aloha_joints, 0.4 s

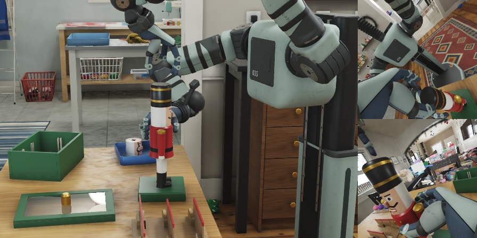R joints 72 29 64 124 -46 52 -48, 457 78 166, 26 93 -25, 96 -27 1, 60, tips 13 3 104, 18 75 106, 2 75 105, -10 75 102. L joints 140 8 27 73 -6 -101 -137, 463 111 324, 3 -1 -100, 97 25 3, 58, tips 14 -4 104, 20 -75 106, 5 -75 105, -9 -35 50. Torso joints 715. Base. Camera 839 1337 530, -31 -92 -25, -95 32 0
[2.441, 0.134, 0.466, 1.267, -0.111, -1.771, -2.388, 0.72, 0.014, -0.004, 0.104, 0.020, -0.075, 0.106, 0.005, -0.075, 0.105, -0.009, -0.035, 0.050, 1.262, 0.508, 1.123, 2.161, -0.808, 0.913, -0.835, 0.74, 0.013, 0.003, 0.104, 0.018, 0.075, 0.106, 0.002, 0.075, 0.105, -0.010, 0.075, 0.102, 0.715, 0.000, 0.000, 0.000]

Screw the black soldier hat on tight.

[2.652, 0.375, 0.414, 1.512, 0.008, -1.492, -2.229, 1.00, 0.013, 0.010, 0.103, 0.020, -0.089, 0.104, 0.005, -0.090, 0.105, -0.008, -0.034, 0.055, 1.330, 0.732, 1.074, 2.352, -0.791, 0.857, -0.847, 1.00, 0.013, -0.010, 0.103, 0.018, 0.089, 0.105, 0.003, 0.089, 0.105, -0.010, 0.089, 0.102, 0.715, 0.000, 0.000, 0.000]
